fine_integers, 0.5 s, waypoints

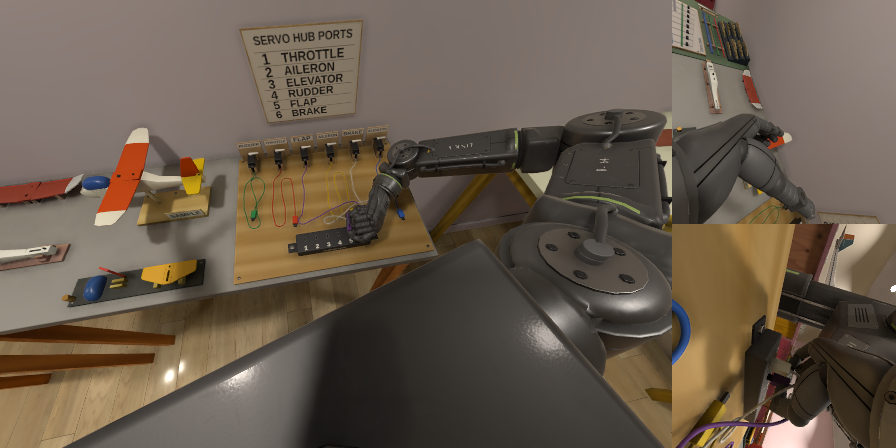R 318 -153 41, 21 87 -45, -97 26 4, 2, tips 14 28 90, 16 49 92, 5 38 53, -9 36 47, -18 35 43. L 461 211 361, 68 -69 -25, -56 -71 43, 81, tips 13 10 103, 18 -89 104, 3 -89 105, -11 -90 102, -24 -88 86. Base. Head -26 60. Camera 112 -28 490, 45 -21 -87, -43 -90 0
31800,-15280,4113,-12851,17167,8455,245,1446,2831,9037,1592,4901,9188,536,3771,5265,-884,3578,4670,-1842,3497,4267,46066,21083,36107,20117,-3352,12736,8060,1263,1029,10332,1775,-8898,10428,331,-8947,10526,-1057,-9014,10208,-2365,-8788,8574,0,0,0,-4462,10532

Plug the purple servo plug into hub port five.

31945,-15464,3070,-12807,18509,8462,40,1728,4884,7818,1969,2965,7819,538,3774,5261,-902,3598,4640,-1786,3417,4352,46073,21104,36103,20111,-3356,12746,8060,1263,1029,10332,1775,-8898,10428,331,-8947,10526,-1057,-9014,10208,-2365,-8788,8574,-20,-6,0,-4445,10505
